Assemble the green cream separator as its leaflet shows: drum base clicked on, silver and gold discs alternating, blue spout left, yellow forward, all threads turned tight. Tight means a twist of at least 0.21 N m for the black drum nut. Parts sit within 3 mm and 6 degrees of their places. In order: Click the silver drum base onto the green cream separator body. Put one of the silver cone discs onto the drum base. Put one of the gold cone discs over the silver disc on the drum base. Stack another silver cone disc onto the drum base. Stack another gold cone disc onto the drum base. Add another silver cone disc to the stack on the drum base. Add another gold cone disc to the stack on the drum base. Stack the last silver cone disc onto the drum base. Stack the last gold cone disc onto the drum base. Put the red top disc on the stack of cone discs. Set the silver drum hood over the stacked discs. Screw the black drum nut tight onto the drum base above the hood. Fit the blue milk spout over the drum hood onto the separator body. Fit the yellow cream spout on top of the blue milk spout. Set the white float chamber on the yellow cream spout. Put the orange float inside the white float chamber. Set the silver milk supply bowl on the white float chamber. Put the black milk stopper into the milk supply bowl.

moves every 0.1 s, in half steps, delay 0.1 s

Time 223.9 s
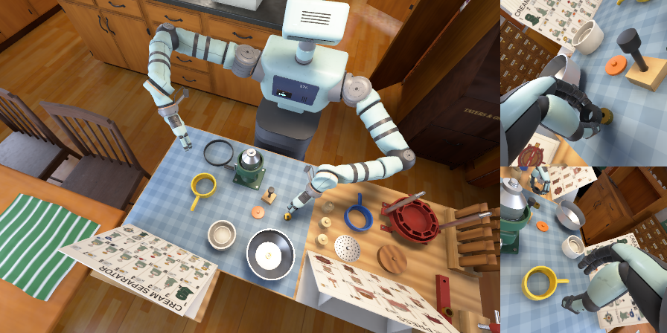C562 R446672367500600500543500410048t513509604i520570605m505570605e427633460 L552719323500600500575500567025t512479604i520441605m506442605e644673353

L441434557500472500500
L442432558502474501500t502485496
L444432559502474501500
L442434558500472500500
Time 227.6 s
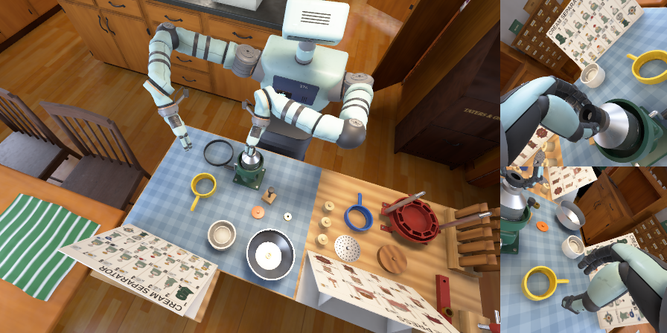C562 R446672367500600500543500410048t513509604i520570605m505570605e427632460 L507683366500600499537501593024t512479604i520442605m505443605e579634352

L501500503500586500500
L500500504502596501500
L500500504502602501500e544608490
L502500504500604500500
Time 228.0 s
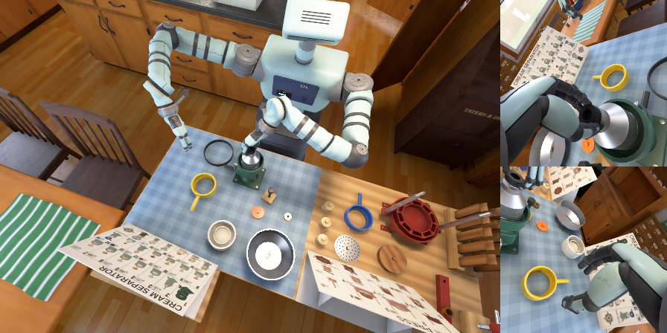C562 R446672367500600500543500410048t513509604i520570605m505570605e427632460 L507683366501600500586499551024t512479604i520443605m505443605e590655345

L502500504500604500500
L500500504500604500500e497556512
L502500504502604501500
L502500504502604501500
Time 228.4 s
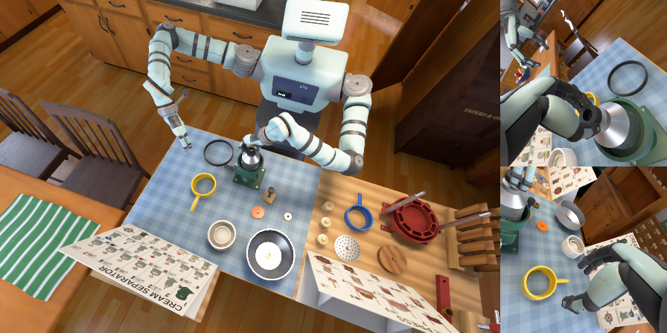C562 R445672367500600500543500410048t513509604i520570605m505570605e427632460 L507683366501600499597499476024t513479604i520443605m505443604e593670346

L502500504502604501500e451504514
L502498504502604501500
L503498502500604500500
L503500502499596502500
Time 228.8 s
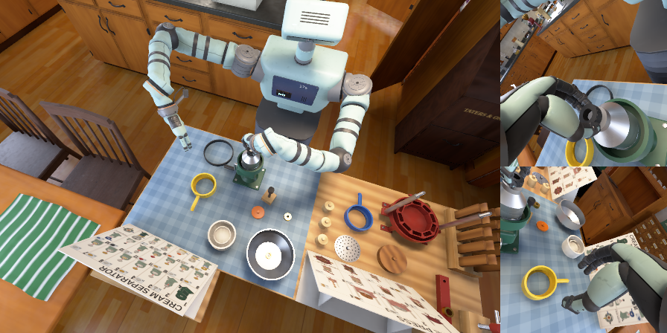C562 R445673367500600500543500410048t513509604i520570605m505570605e427632460 L507683366501600500552500415024t513479604i520442605m505443604e584670349

L503498502499560502500
L503498502500522500500
hold
hold
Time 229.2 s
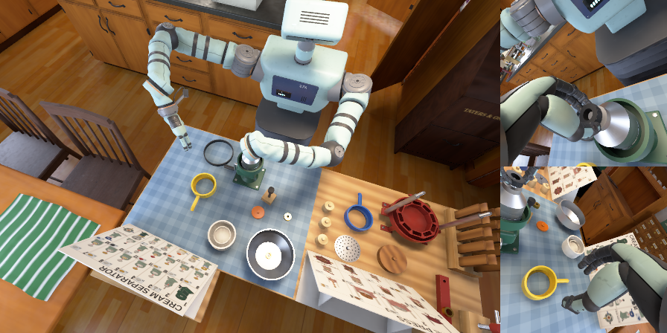C562 R445672368500600500543500410048t513509604i520570605m505570605e427632460 L507683366500600500518500402024t514479604i520442605m505443604e576664351

L507498504499498502500t500488498i499505499m500504499
L508500503499494502500t500496500i500502500m500501500
L508500503500490500500t501500500i500499500m500499500
L506500501500482500500t501501500i500498500m500499500
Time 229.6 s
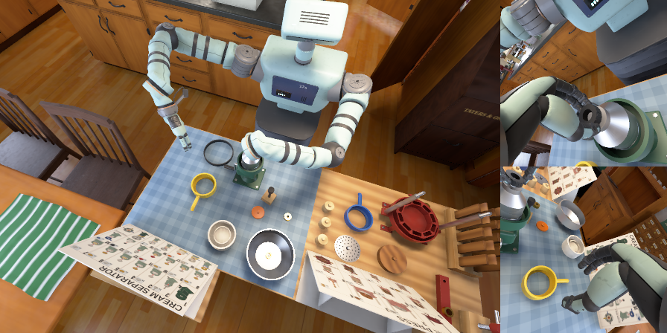C562 R445672367500600500543500410048t513509604i520570605m505570605e427632460 L507683366500600500521500402025t512480605i520442605m505443605e576664351

L505500503500466500500t502502500i500497500m500498500e519524496
L505498503500448500500m500498500
L503496502500428500500i500499500
L503496502500410500500t501500499e552528488
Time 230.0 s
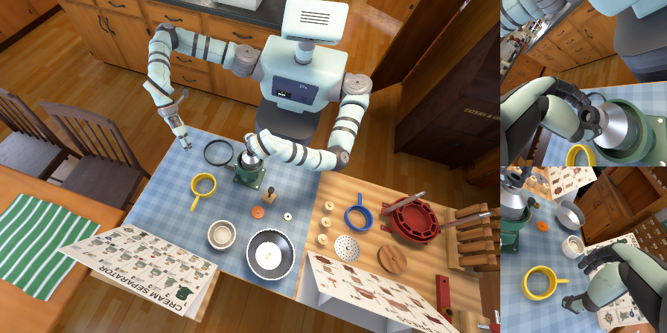C562 R445672367500600500543500410048t513509604i520570605m505570605e427632460 L507684366500600499550499414030t513483605i520439605m505440605e581668350

L502498501499402502500m500499500
L502498501501402503500t500501500i500499500m500498500
L502496501502402501500e535490489
L502498501502402501500
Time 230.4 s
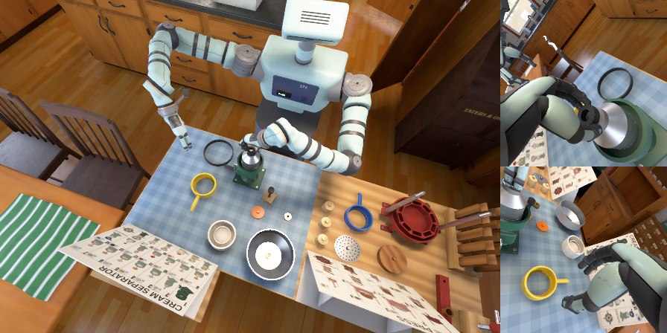C562 R445672368500600500543500410048t513509604i520570605m505570605e427632460 L507684366500600499595499470032t513483604i520439605m505439605e593671347

L502498501499402502500e503458492
L502496501500400500500t499500500
L501496503502400501500
L501496503501400503500
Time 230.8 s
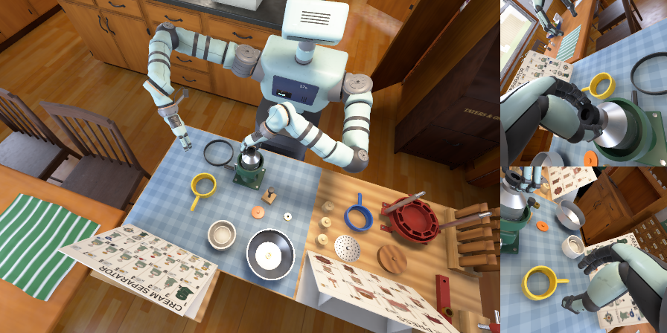C562 R445672367500600500543500410048t513509604i520570605m505570605e427632460 L507684366501600500590500543033t513484604i520439605m505438605e594662345

L502496501499400502500e445404520
L502496501500400500500
L502496501502400501500
L503494502499408502500
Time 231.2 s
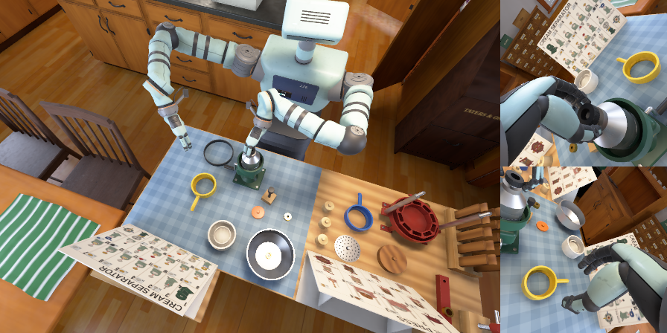C562 R445672367500600500543500410048t513509604i520570605m505570605e427632460 L507684366500600500537500593033t513484604i520439605m505438605e582640349

L503494502499442502500
hold
hold
L504496500500500500500
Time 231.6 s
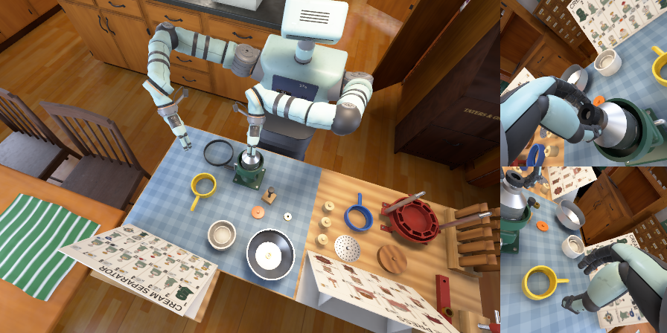C562 R445672368500600500543500410048t513509604i520570605m505570605e427632460 L507684366500600499502501600033t513484604i520439605m505438605e574625358

L502496501
hold
L501498503500502500500t500497500i500502500m500502500
L502498501500506500500t500495500i500504500m500504500
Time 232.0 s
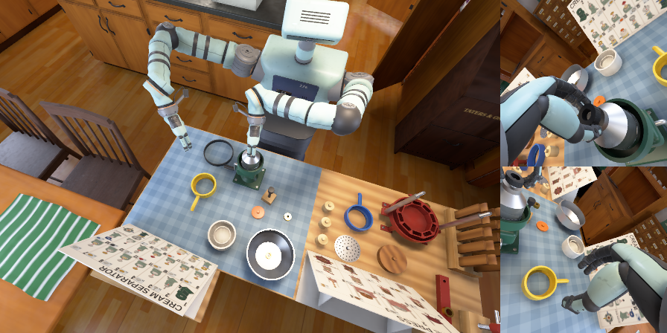C562 R445672368500600500543500410048t513509604i520570605m505570605e427632460 L507684366500600499502501600033t513484604i520439605m505438605e573625358

L502496501502512501500e506524487
L502496501502524501500t500496500i500504500m500504500
L502498501500536500500t500496500i500499500m500499500
L502496501500552500500t500495499i500501500m500502500
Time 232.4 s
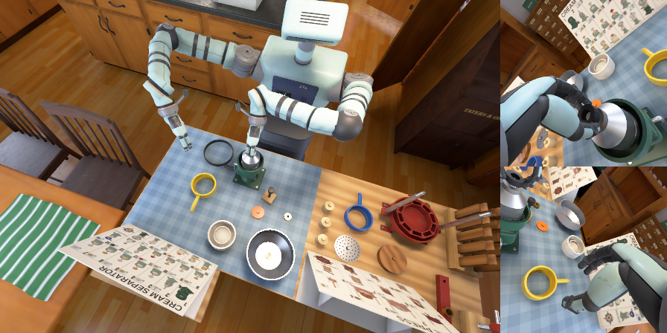C562 R445672367500600500543500410048t513509604i520570605m505570605e427632460 L507684366500600500516500599026t513480605i520442605m505441605e576629355

L503498502500568500500t500488497i499504499m500504499e543586461
L503498502500586500500t500484495i499507498m500508497
L504498500502600501500
L504498500502606501500t500485496i500507499m500509497
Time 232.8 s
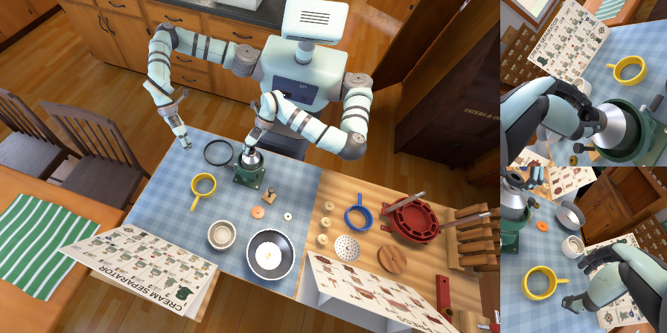C562 R445672368500600500543500410048t513509604i520570605m505570605e427632460 L507684367501600500567499575023t514478604i519443605m505441605e585646347

L503498499499608502500e540606497
L503498499499608502500t499485496
L503498499500610500500
L500498500502610501500e483542513
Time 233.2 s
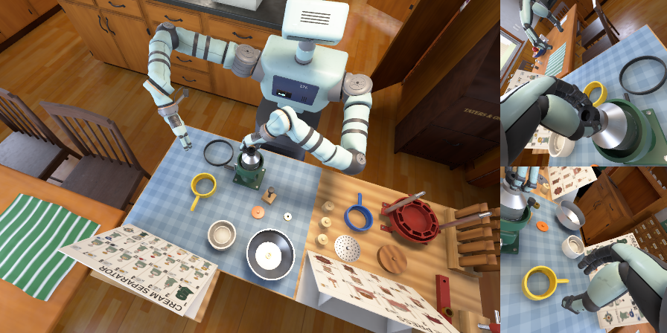C562 R445672368500600500543500410048t513509604i520570605m505570605e427632460 L507684366501600500600499503023t515478604i520444605m505442605e594667345

L500498500502608501500
L500498500500608500500t497484495m500507498e448504515
L500498500500608500500
L499498502501610498500
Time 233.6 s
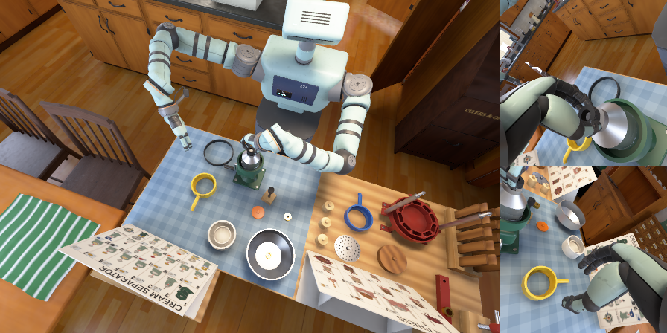C562 R446672368500600500543500410048t513509604i520570605m505570605e427632460 L507684366500600499570500429023t515478604i521444605m505442605e588672348

L499498502500602500500
L499498502502564501500
hold
L500496504498504499500
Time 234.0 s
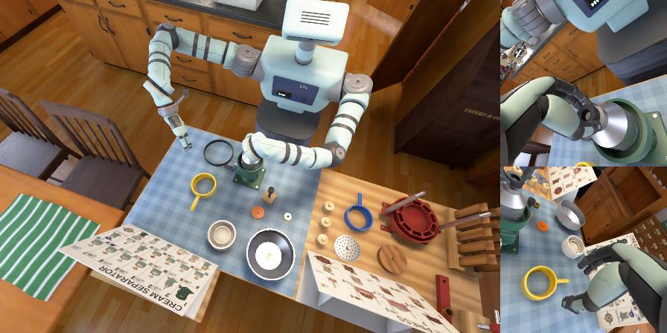C562 R445672367500600500543500410048t513509604i520570605m505570605e427632460 L507684366499600501519501402023t515478604i521443605m505442605e577665351

hold
L502498501500500500500t496484495
hold
hold
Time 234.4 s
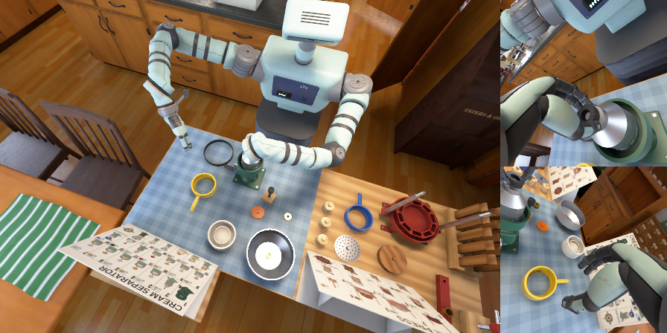C562 R445672367500600500543500410048t513509604i520570605m505570605e427632460 L508684366499600501518501402023t514478604i521443605m505442605e576665351

hold
L498496503499498497500t497487497i499505499m500507498
L497496505499496497500t499495499i499502499m500503499
L497498505498490499500t500501500i500499500m500499500
